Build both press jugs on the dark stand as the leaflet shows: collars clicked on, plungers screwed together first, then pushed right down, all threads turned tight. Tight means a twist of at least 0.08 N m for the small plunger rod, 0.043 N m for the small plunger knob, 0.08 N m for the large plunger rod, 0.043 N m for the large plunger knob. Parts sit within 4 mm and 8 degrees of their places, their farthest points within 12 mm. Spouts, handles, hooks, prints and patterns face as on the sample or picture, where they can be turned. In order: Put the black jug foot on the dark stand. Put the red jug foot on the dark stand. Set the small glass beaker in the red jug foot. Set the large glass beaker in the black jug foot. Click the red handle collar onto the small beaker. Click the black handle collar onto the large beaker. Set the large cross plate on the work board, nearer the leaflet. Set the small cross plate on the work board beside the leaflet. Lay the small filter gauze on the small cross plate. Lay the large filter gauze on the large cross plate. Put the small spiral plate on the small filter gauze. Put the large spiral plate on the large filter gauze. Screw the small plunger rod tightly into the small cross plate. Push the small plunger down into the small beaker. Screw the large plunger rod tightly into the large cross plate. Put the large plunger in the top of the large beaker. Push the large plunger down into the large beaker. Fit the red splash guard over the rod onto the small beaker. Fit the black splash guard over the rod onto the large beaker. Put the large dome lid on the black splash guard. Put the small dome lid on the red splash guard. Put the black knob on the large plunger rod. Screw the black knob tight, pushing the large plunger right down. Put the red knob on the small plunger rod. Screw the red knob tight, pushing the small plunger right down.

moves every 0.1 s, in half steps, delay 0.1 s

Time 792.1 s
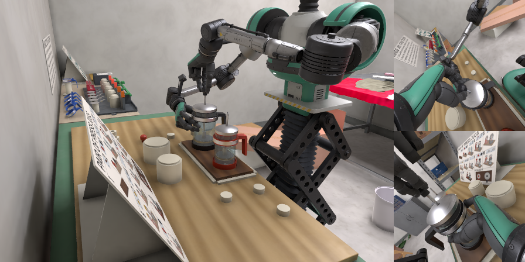C521 R505585492583534456454500411079t514500625i524596627m506591626r490543556l478541551e533564596 L508555493501600500524499403017t519469623i523435625m506438624r490460558l479460553e571519409

L500500500500612500500t494485495r500499499
L500498500500606500500t493484494r500499499
L500500500500588500500t493483494i499510497r500499499l500499499
L500500500500564500500t494482494i499511497m500506498r500499499
L502500499498532501500t495481493i499512496m500508497r500499499
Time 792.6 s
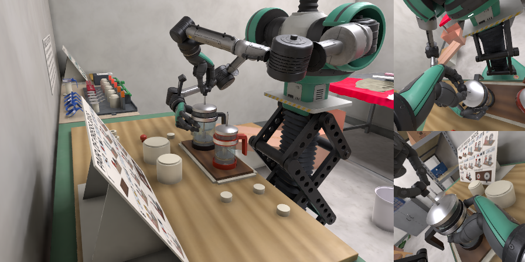C521 R505585492583534456453500411079t515500625i524596627m506591626r490543556l478541551e533564596 L508555492501600500440501420017t517469623i524435625m506437624r490458556l478458551e556520425

L502498499498510501500
Lt496482494i498511497
Li498510497
hold
Lt497486495i499508497m500506497
Lt499494498i500504499m500503499
L500498500500498500500t500501500i500499500m500499500
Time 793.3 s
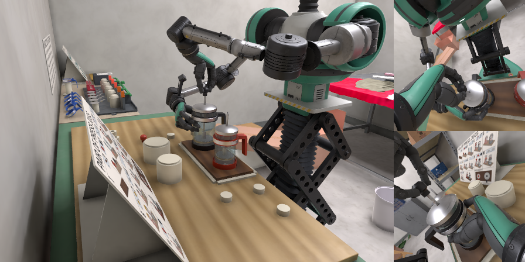C521 R505585492583534456454500411079t515500625i524596627m506591626r490543556l478541551e533564596 L508555492501600500433500426018t516469624i524436625m505437624r490457556l478458551e554520429

L500498500500494500500t500501500i500499500
L502500499500486500500t500501500i500498500m500498500e507496486
L502500499500468500500t500502500i500498500m500498500
L502498499500448500500t500504500i500496500m500496500
L501498502500424500500i500497500
